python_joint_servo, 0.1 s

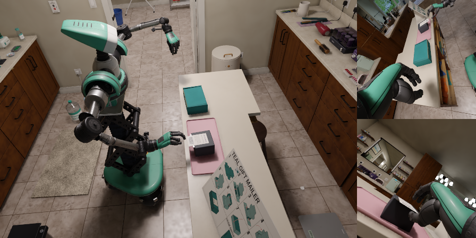R joints 43 97 -94 117 -86 -61 162, 427 -392 979, 86 10 -50, 49 5 87, 31, tips 15 23 124, 24 70 125, 6 70 125, -10 40 66, -21 39 60. L joints 53 87 -36 105 117 -77 -45, 419 347 1119, 1 0 -100, -47 88 0, 15, tips 15 -32 125, 23 -62 126, 6 -62 125, -10 -40 66, -21 -39 60. Torso joints 315. Base. Camera 449 -1315 2007, -2 73 -68, 100 -5 -8
right.servo_j([0.759, 1.697, -1.639, 2.042, -1.508, -1.056, 2.821])
right.gripper.move(0.031)
right.move_thumb(0.015, 0.023, 0.124)
right.move_index(0.024, 0.070, 0.125)
right.move_middle(0.006, 0.070, 0.125)
right.move_ring(-0.010, 0.040, 0.066)
right.move_little(-0.021, 0.039, 0.060)
left.servo_j([0.933, 1.510, -0.630, 1.825, 2.043, -1.345, -0.777])
left.gripper.move(0.015)
left.move_thumb(0.015, -0.032, 0.125)
left.move_index(0.023, -0.062, 0.126)
left.move_middle(0.006, -0.062, 0.125)
left.move_ring(-0.010, -0.040, 0.066)
left.move_little(-0.021, -0.039, 0.060)
torso.move(0.315)
base.move(0.000, 0.000, 0.000)

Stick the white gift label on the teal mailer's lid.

right.servo_j([0.771, 1.600, -1.615, 1.956, -1.472, -1.030, 2.799])
left.servo_j([0.932, 1.512, -0.630, 1.825, 2.045, -1.344, -0.779])
